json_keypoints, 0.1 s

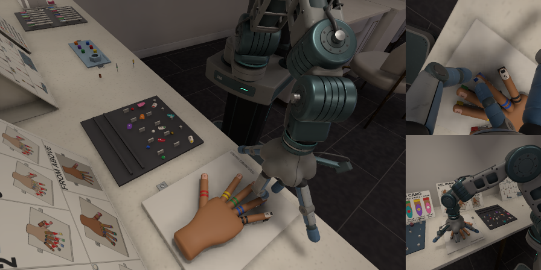R 511 361 56, 0 0 -100, 91 -41 0, 13, tips 0 -16 157, 124 0 138, 0 16 157, -124 0 139. Base. Camera 860 379 510, -60 -38 -70, -61 79 9
{"arm": {"points": [511.5, 360.7, 175.8, 495.9, 367.6, 55.8, 526.3, 353.9, 55.7], "thumb": [0.0, -16.0, 157.2], "index": [123.9, 0.0, 138.3], "middle": [0.0, 16.3, 157.4], "ring": [-123.6, 0.0, 138.5]}, "base": [0.0, 0.0, 0.000]}

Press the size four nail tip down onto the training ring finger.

{"arm": {"points": [511.3, 360.5, 168.5, 496.1, 367.2, 48.5, 526.2, 353.8, 48.5], "thumb": [0.0, -16.1, 157.3], "index": [123.8, 0.0, 138.3], "middle": [0.0, 16.3, 157.7], "ring": [-123.4, 0.0, 138.8]}}
